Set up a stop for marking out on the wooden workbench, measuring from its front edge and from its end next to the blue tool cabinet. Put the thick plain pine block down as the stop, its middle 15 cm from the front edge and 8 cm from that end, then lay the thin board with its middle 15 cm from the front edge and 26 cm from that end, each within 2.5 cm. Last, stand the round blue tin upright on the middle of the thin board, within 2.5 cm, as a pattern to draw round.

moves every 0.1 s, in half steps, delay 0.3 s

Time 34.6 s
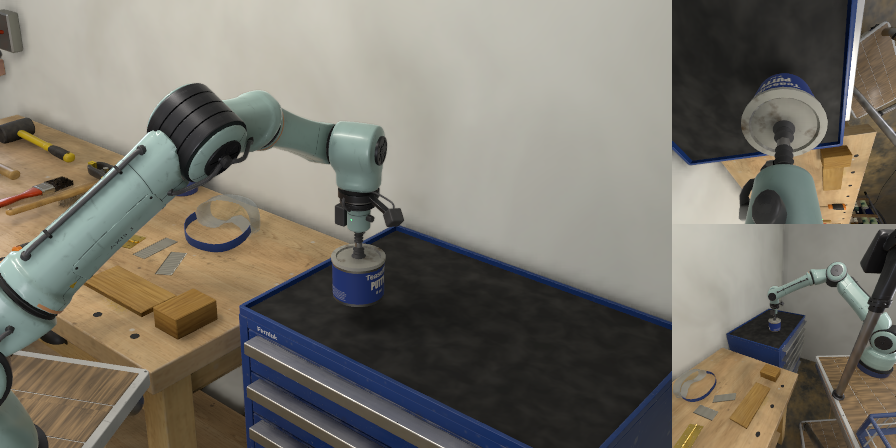C525 R503680593500600500436500423000e452597520

R406498549
R405498548
R406500546
R406500546
R405500548
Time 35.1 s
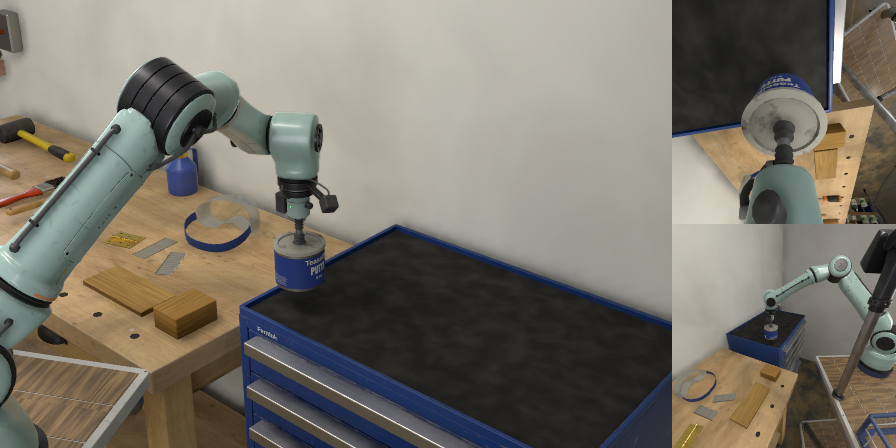C525 R477680606500600500436500423000e442591528

R405502548
R406504546
R408504547
R408506547
R406508546
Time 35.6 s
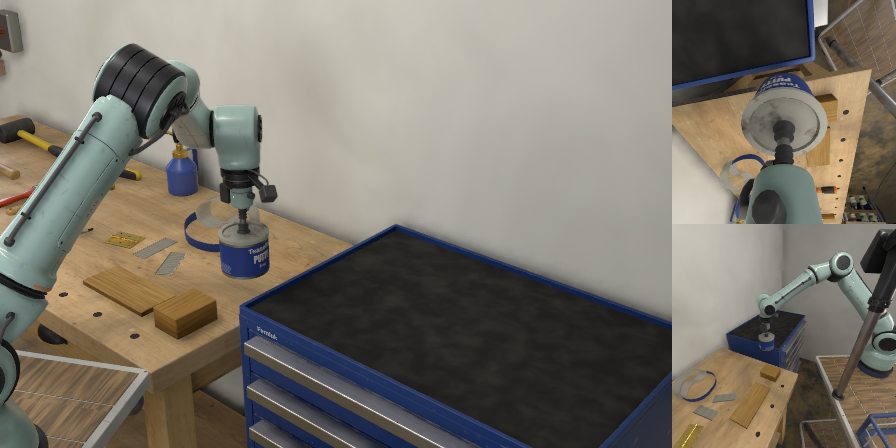C525 R451682619500600500436500423000e432590537

R406510546
R406512546
R409514546
R409518546
R409522546
